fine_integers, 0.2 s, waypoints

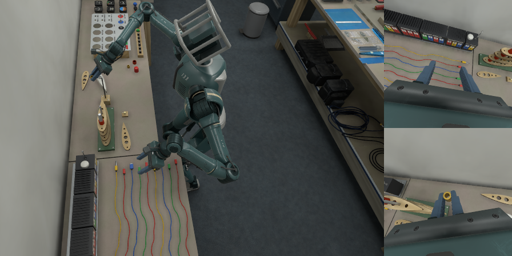R 587 -142 241, 68 27 -68, 37 -93 0, 16. L 362 440 281, 67 0 -74, 0 -100 1, 59. Base. Camera 346 1002 1357, -18 -55 -81, -98 16 11
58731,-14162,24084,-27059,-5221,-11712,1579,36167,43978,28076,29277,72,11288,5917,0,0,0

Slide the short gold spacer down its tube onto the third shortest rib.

56531,-4207,26652,-26237,-6958,-11357,925,36180,43989,28055,29273,69,11285,5917,-10,12,2
